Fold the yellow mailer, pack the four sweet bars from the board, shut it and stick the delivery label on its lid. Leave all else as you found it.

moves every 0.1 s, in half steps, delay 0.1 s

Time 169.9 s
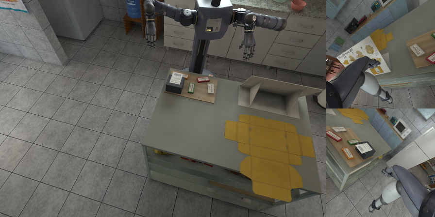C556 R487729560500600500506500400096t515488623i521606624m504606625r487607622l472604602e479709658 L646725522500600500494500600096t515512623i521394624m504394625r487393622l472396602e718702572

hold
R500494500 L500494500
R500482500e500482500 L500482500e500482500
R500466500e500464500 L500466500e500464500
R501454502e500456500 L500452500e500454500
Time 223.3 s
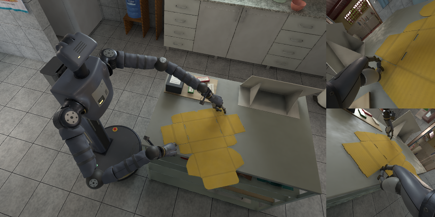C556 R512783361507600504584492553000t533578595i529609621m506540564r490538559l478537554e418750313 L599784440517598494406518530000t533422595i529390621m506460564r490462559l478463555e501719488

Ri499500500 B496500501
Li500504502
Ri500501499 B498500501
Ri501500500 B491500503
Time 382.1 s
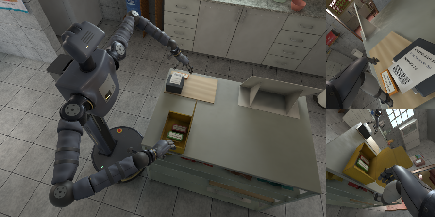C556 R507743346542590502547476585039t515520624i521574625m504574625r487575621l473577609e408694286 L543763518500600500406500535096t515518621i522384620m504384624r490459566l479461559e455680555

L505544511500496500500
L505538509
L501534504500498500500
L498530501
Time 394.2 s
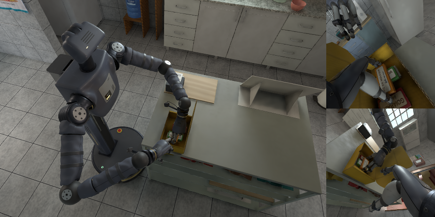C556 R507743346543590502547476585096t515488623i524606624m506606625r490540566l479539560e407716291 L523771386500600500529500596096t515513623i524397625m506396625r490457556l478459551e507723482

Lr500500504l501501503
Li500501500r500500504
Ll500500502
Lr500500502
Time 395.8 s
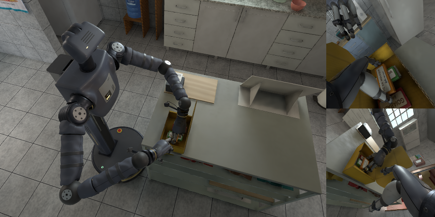C556 R507743346543590502547476585096t515488623i524606624m506606625r490540566l479539560e407716291 L523770386500600500529500596096t515512623i524395624m506394625r490460566l479461559e507723482

L499466504
L502452508
L505448517
L508454527
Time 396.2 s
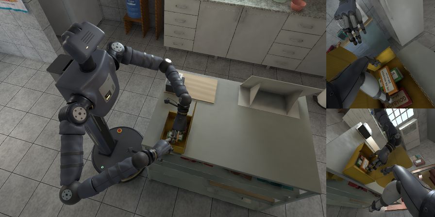C556 R507743346543590503547476585096t515488623i524606624m506606625r490540566l479539560e407716291 L524762387500600500529500596096t515512623i524395624m506394625r490460566l479461559e509720484

L507470523
hold
hold
hold
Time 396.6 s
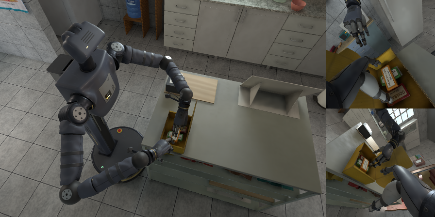C556 R507743346543590502547476585096t515488623i524606624m506606625r490540566l479539560e407716291 L525757391500600500529500596096t515512623i524395624m506394625r490460566l479461559e509717487

hold
hold
hold
L500502500
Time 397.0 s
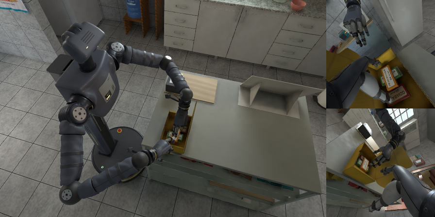C556 R507743346543590502547476585096t515488623i524606624m506606625r490540566l479539560e407716291 L525757391500600500529500596096t515512623i524395624m506394625r490460566l479461559e509717487

hold
hold
hold
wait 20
R510486505501488498500t500511501i500494501m500494500 L502480512493508496500t500488502i500510501m500506500e500490521
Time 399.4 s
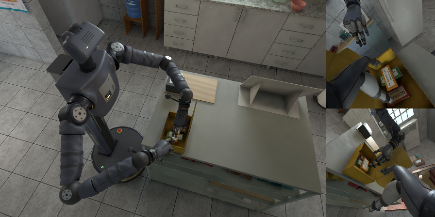C556 R507743346543590502547476585096t515488623i524606624m506606625r490540566l479539560e407716291 L525757390500600500529500596096t515512623i524395624m506394625r490460566l479461559e509717487

R522474512504474493500t500517501i500488501m500488500 L504462526485514492500t500482502i500516501m500512500
R527468515505468488500t500515501i500487501m500488500 L508452535481518491500t500484501i500515501m500512500
R527466515505468488500t500513500i500488500m500488500 L510450539478520490500t500488500i500513500m500512500
R527466515503468491500t500513500i500489500m500488500 L515444542476520489500t500488500i500513500m500512500
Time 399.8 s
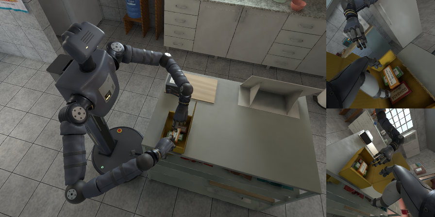C556 R512737349547587513528471592074t515504624i524593626m506594625r490540566l479539560e415719294 L526749396505599488539509591071t515495624i524411625m506406625r490460566l479461559e508715496

R527468513503468491500t500507500i500489500m500488500 L520442546476522488500t500493500i500506500m500512500
R529468512505468488500t500506500i500490500m500489500 L528440550474524489500t500494500i500505500m500511500
R527468513505470488500t500504500i500499500m500499500 L532442551472524490500t500497500m500505500
R527470515503470491500t501516498i499496499m500496499r500500498l500501498 L536444550472522490500t500499500i500502500m500501500
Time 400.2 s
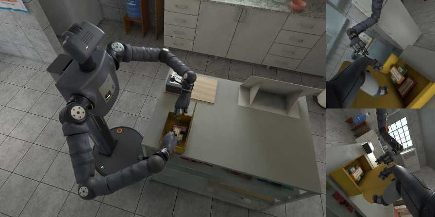C556 R518730352549583528502467594050t515515624i524579626m506580625r490540566l479539560e427722298 L531735405511594467556522580050t515486624i524421625m506421625r490460566l479461559e505715506

R529470514503468491500t500501500m500498500r499500500l500501500 L540446549472522490500t501489499i499507500m500505499r500500499l500500499
R529470512503468489500t501510498i499490499m500490498r500500498l500501498 L542452544474524489500t500497500i500502500m500502500r501500500l500501500
R529468512503470489500t500493501i500500501m500499501r500500501l500500501 L544458537473524487500t501489498i500505499m500506499r500500498l500500499
R527468513503470491500i501502501 L543462527473524487500t500505500i500497500m500498500r500500501l500500501
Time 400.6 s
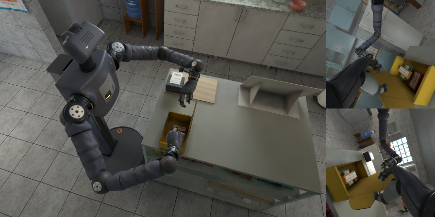C556 R524723356547578542477465591035t515524623i523574625m506574624r490540565l478540558e441720304 L540724415510584446571532563039t515479624i523426625m506424625r490460565l478461559e504715507

R525472513503472491500m500503501 L541470519476522490500i500497500e514488477
R515484508502484493500 L524482510486514494500t499507501
R505494503
R498498499500500500500 L498498499
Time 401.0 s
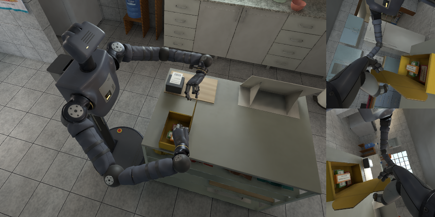C556 R529718358544574551461465585045t515517625i524577626m506577625r490540566l478539560e449718308 L547718418507574433580536548045t515483624i523423625m506423625r490460566l478461560e506713504

Ll501500500
R502502499 L502504499
R512520498 L513522496
R522538496 L521538494
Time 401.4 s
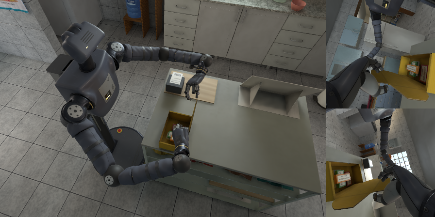C556 R529718358544574551461465585045t515517625i524577626m506577625r490540566l478539560e449718309 L547718418508574433580535549046t515484624i523423625m506422625r490460566l479461560e506713503

R521546494 L521546494
R515544493 L515546495
R509544495 L508542498
R504540499 L504540499
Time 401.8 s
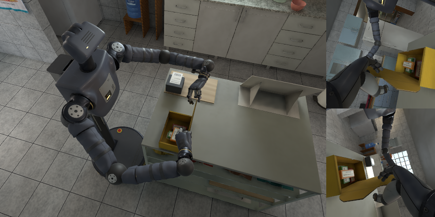C556 R533728357544574551461465585045t515517625i524577626m506577625r490540566l478539560e450721312 L551728416507574433580535549046t515484624i523423625m506422625r490460566l479461560e506717500

R501532502500508500500 L502532499500492500500
R499524502498518501500 L498522499500482500500
R493510504498530501500 L491510498502470499500
R488500508500538500500e440518468 L485502500502462499500e466512562
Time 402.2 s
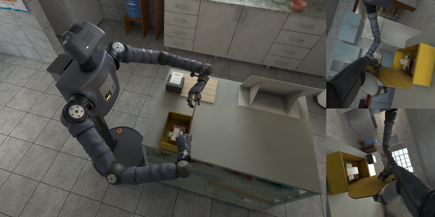C556 R534735357548575546469465589045t515517625i524577626m506577625r490540566l478539560e444726310 L552735416514575435575535556046t515484624i523423625m506422625r490460566l479461560e503721505

R486498508499542498500 L484498501499458498500e464506567
R488498508499544498500 L484498501499456498500
R488500508500544500500 L484500501500456500500m500500501
R488500508500544500500 L485500500500456500500t502499500
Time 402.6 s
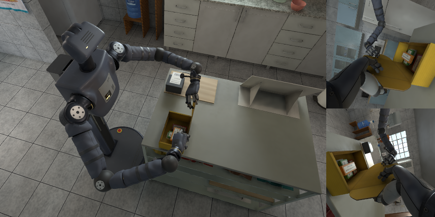C556 R531735358560575528499466594047t514516625i524577626m507578625r490540566l478539560e431728303 L549735416534575443554534577047t514484624i523423625m506422625r490460566l479461560e495721518

R488500508500544500500 L485500500500456500500m500501501
R488500510500544500500 L485500498500456500500m500502500
R491500511500544500500 L484502496500456500500
R493500512500544500500t502500500 L486500494500458500500t503499500
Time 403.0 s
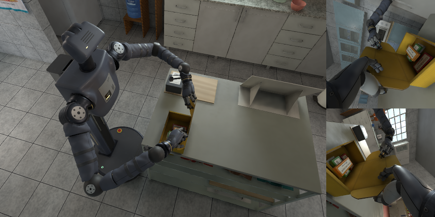C556 R529735359566575507529467590047t514516624i524577626m507579626r490540566l478539560e424727300 L546735417551575458526533591047t514484624i523423625m507422626r490460566l479461560e491717526

R494500516500544500500m499498500 L486500489500458500500m500502500
R498500520500542500500t503501500 L485500484500458500500
R503500524502532499500m499498500 L487498477500466500500
R509498529501522498500m499500500 L489498472500478500500t502499500m500499500
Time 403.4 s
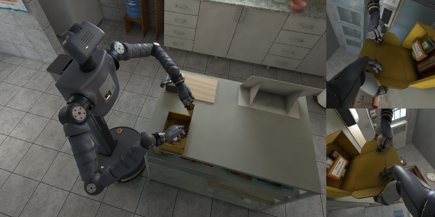C556 R527735363565575487554467577045t515516624i524577626m506575625r490540566l478539560e426734306 L543735415561575475498534594045t515484624i523423625m507424626r490460566l479461560e490724522

R510500533500512500500m500501500 L490500467
R510502534m501502500 L492502467500496500500t501498500
R512502532 L493502469t501496500
R510502526t502504499 L494502473
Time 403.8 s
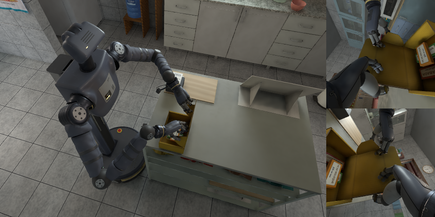C556 R529734369564575482560466573048t515514625i524577626m506577625r490540566l478539560e432739312 L541734408563575478492534594048t515486624i523423625m507423626r490460566l479461560e492729515

R505502517 L497502484t501495500
R502500506t502505499 L499500496
R495496491500498500500t502505500 L502496512500502500500t502495500
R491494476500496500500t502506500 L506494525500504500500
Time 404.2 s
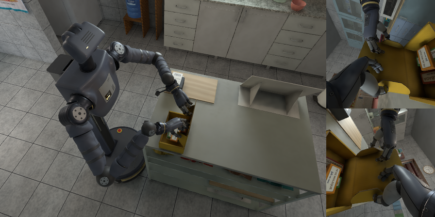C556 R530735372564575482560466573048t515514624i524577626m507577625r490540566l478539560e433739313 L540735405563575479492534594047t515485625i523423625m507423626r490460566l479461560e493730513

R485494465500496500500 L508492535500504500500t501496500
R484492461500496500500 L508492539500504500500
R490494474500496500500t500503500 L506494527t500497499
Rt499501500 Lt500498499
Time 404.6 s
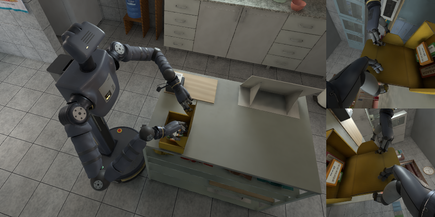C556 R527733365565575485557466574043t517519624i524577626m507577625r490540566l478539560e427735306 L542733413562575477495534594043t516482625i523423625m507423626r490460566l479461560e491725521

Lt500499499
R500500500t499500500 L500500500t500501500
Rt499499500
Lt499501500
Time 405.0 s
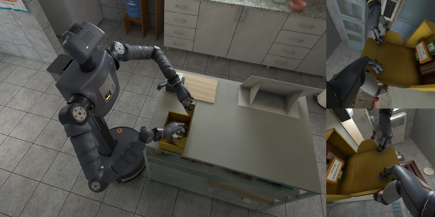C556 R527733364565575485557466575043t515519624i524577626m507577625r490540566l478539560e427735306 L542733414562575477495534594043t516481624i523423625m507423626r490460566l479461560e491725522

Rt500499500 Lt499501500
Rt500499500
Lt500501501
hold
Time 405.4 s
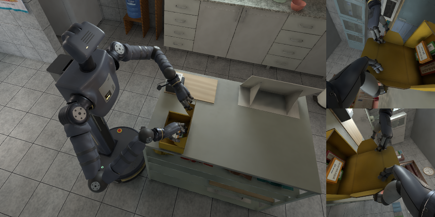C556 R527733364565575485557466575045t515517624i524577626m507577625r490540566l478539560e427735306 L542733414562575477495534594045t515483624i523423625m507423626r490460566l479461560e491725522

Rt500499501
R498494499500498500500t500493500i500506499m500506500 L501492502500502500500t500494500i500505500m500506500
R493474492500492500500t501483500i500514500m500514500 L500472513500510500500t500498500i500509501m500509500
R489456483500486500500t501481499i500516500m500516500e494466473 L499454519499514502500t501489498i500504500m500504499r500500499l500500499
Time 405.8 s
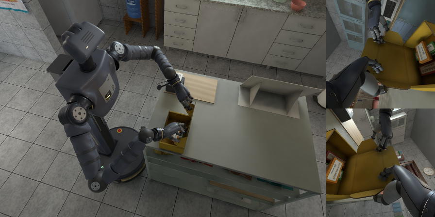C556 R527732364565575486556466576053t515512625i524581625m507581625r490540566l478539560e426733304 L542732414562575476496534594041t515482625i523426625m507426626r490460566l479461560e491722523

R487460477501484502500t500489500 L494452514496506507500t502477495i499509498m499510497r500500497l500500497
R491474469502486506500t500497500 L490456503493494512500t503466489i499514495m499514494
R496492457502488512500 L487458491491482517500t499502501i500504500m500503501r500500501l500500501
R499502448503490516500t500501500 L486460481488474522500t499507503m500498502r500500502l500500502
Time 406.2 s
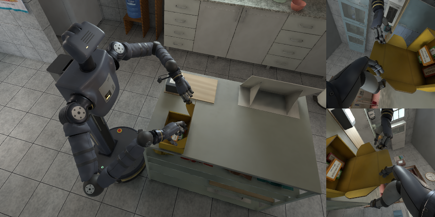C556 R524725360564576492549467581081t515498624i524594626m507594625r490540566l478539560e425726300 L541723417557577472497536593008t516460620i523437623m506437622r490460564l479461557e492718525

R506508444506490519500 L489464478488470524500t498516506i501493503m501495504r500500502
R516510447508492521500 L493466477488470524500i501498501m500498501
R525512457508492520500 L497466476488468522500t500504501
R534516469508492520500 L501468475490468522500i500501500
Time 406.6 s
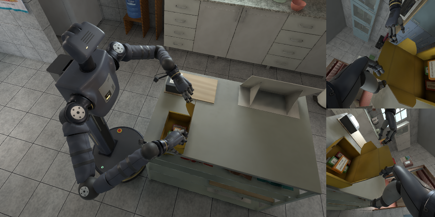C556 R526727347552585501547470583080t515499624i524594626m507594625r490540566l478539560e425720297 L538714412547585476467542585022t515471625i524434625m506435625r490460566l478461559e500720512

R543520483510494520500 L505470474490470524500
R548524494510494520500 L508472472490470524500
R552530507511494522500 L510474472490468524500
R552536520511492522500 L515476473490468524500
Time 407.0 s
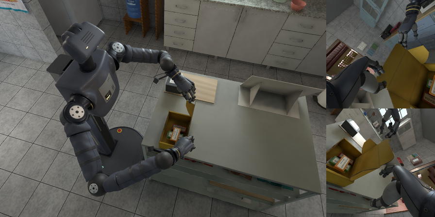C556 R535732344538592511547471584080t515499624i524594626m507594625r490540566l478539560e438720303 L539707406536591479441540570022t515472624i524435625m506434625r490460566l478461559e506718498

R550542535509490524500 L517478474490468524500
R546548549508488527500 L517482474490470524500
R539554561507486529500 L517484474492470523500
R531556568505484530500 L518484478492468523500
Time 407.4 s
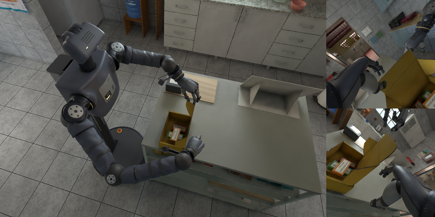C556 R545742353518596520545474585080t515499624i524594626m507594625r490540566l478539560e455720315 L542703400524595480420531551022t515472624i524435625m506434625r490460566l478461559e511714484

R519556571504484528500 L516488478492470521500
R508552569502484527500 L515496481493474519500
R501544558501486523500 L509508487496482514500
R499532544500490515500 L503524491498492507500
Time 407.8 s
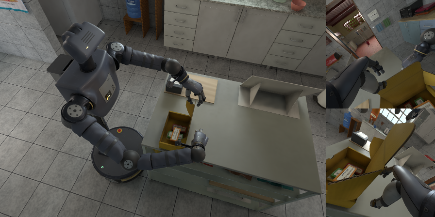C556 R548754369494597524539481590080t515499624i524594626m507594625r490540566l478539560e468717331 L545702395513597478407519531022t515472624i524435625m506434625r490460566l478461559e512712475

R493526531500494508500 L500534494
R487518520 L498536494
R482518516 L496534495
R483516513 L496526495
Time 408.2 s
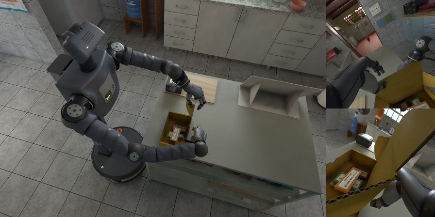C556 R546759375487596523536483592080t515499624i524594626m507594625r490540566l478539560e468720333 L545709394511597478406517529022t515472624i524435625m506434625r490460566l478461559e510717475

R492508509 L499514498
hold
hold
hold
